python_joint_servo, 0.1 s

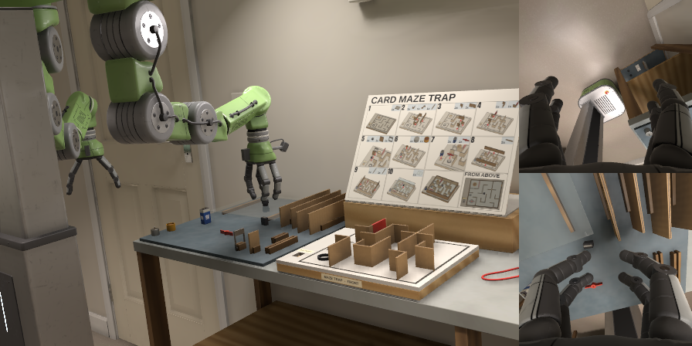R joints -15 0 67 32 137 124 -100, 539 -76 106, -1 -1 -100, -30 -95 1, 39, tips 19 -27 147, 18 27 147, -18 27 147, -18 -27 147. L joints 46 -27 77 61 123 143 -136, 341 468 137, 0 0 -100, 83 -55 0, 126, tips 18 74 147, 18 -74 147, -18 -74 147, -18 74 147. Torso joints 780. Base. Camera -624 -1189 462, 71 68 -18, 68 -73 -10
right.servo_j([-0.262, -0.002, 1.174, 0.557, 2.383, 2.157, -1.751])
right.gripper.move(0.039)
right.move_thumb(0.019, -0.027, 0.147)
right.move_index(0.018, 0.027, 0.147)
right.move_middle(-0.018, 0.027, 0.147)
right.move_ring(-0.018, -0.027, 0.147)
left.servo_j([0.803, -0.473, 1.343, 1.060, 2.155, 2.500, -2.375])
left.gripper.move(0.126)
left.move_thumb(0.018, 0.074, 0.147)
left.move_index(0.018, -0.074, 0.147)
left.move_middle(-0.018, -0.074, 0.147)
left.move_ring(-0.018, 0.074, 0.147)
torso.move(0.780)
base.move(0.000, 0.000, 0.000)

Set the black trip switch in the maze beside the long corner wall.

right.servo_j([-0.311, 0.069, 1.087, 0.539, 2.436, 2.090, -1.751])
right.gripper.move(0.038)
right.move_thumb(0.019, -0.027, 0.146)
right.move_index(0.018, 0.028, 0.147)
right.move_middle(-0.018, 0.027, 0.146)
left.servo_j([0.804, -0.475, 1.345, 1.061, 2.155, 2.501, -2.376])
